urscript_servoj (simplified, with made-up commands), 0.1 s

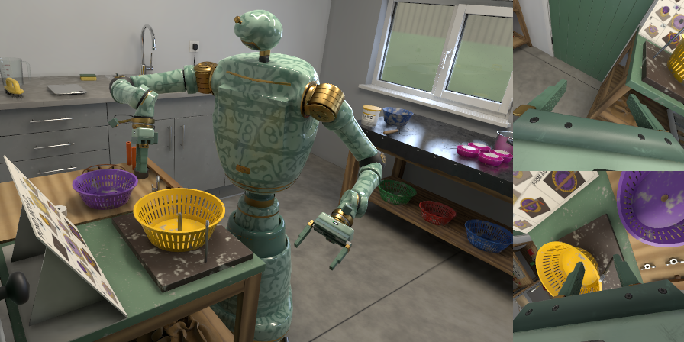R joints 83 49 -76 117 -137 95 72, 488 -165 176, 28 20 -94, -51 -80 -33, 53. L joints -36 28 23 123 -125 32 -31, 365 389 34, 86 -18 -48, -13 -98 13, 110. Torso joints 316. Base. Camera 1279 669 677, -81 -44 -40, -51 85 9
right: servoj([1.4413, 0.8571, -1.3248, 2.0501, -2.3869, 1.6549, 1.2636])
right: rq_move(132)
left: servoj([-0.6222, 0.4823, 0.4034, 2.1406, -2.1892, 0.5649, -0.5405])
left: rq_move(0)
set_torso([0.316])
set_base([0.000, 0.000, 0.0000])

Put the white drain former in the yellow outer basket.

right: servoj([1.4621, 0.8831, -1.3605, 1.8956, -2.3300, 1.6191, 1.0123])
right: rq_move(118)
left: servoj([-0.6219, 0.4822, 0.4035, 2.1407, -2.1902, 0.5657, -0.5398])
set_base([0.000, 0.000, 0.0001])
